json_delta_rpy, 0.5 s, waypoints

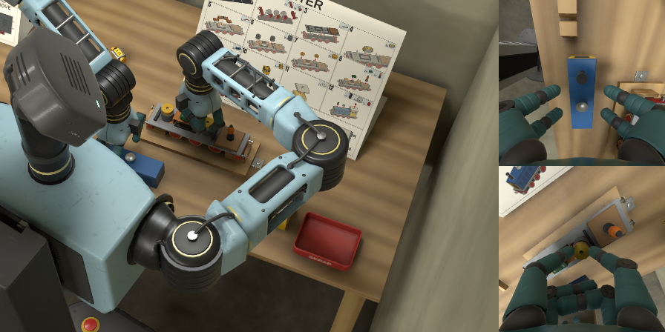R 429 -21 93, 0 0 -100, -40 -92 0, 18, tips 19 -18 132, 19 17 133, -19 -19 81, -19 12 105. L 304 89 63, 0 0 -100, 98 17 0, 54, tips 19 35 118, 19 -35 118, -19 -35 118, -19 35 118. Base. Camera -388 -540 1459, 48 24 -84, 52 -85 6

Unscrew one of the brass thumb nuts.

{"right": {"position": {"x": -0.3, "y": 0.8, "z": -0.7}, "rotation": {"roll": 0.1, "pitch": 0.1, "yaw": 0.0}, "grip": 0.43, "thumb": {"thumb_x": -0.2, "thumb_y": -20.1, "thumb_z": -2.3}, "index": {"index_x": 0.0, "index_y": 12.0, "index_z": 0.0}, "middle": {"middle_x": 0.0, "middle_y": -2.0, "middle_z": 4.2}, "ring": {"ring_x": 0.0, "ring_y": 9.1, "ring_z": -13.1}}, "left": {"position": {"x": -0.3, "y": 0.2, "z": 0.9}, "rotation": {"roll": 0.2, "pitch": 0.2, "yaw": 0.4}, "thumb": {"thumb_x": 0.0, "thumb_y": 0.0, "thumb_z": -0.1}, "index": {"index_x": 0.0, "index_y": 0.6, "index_z": 0.0}, "middle": {"middle_x": 0.0, "middle_y": -0.2, "middle_z": 0.1}, "ring": {"ring_x": 0.0, "ring_y": 0.1, "ring_z": -0.1}}, "base": {"forward": -0.1, "left": 0.0, "turn_left": 0.0}}
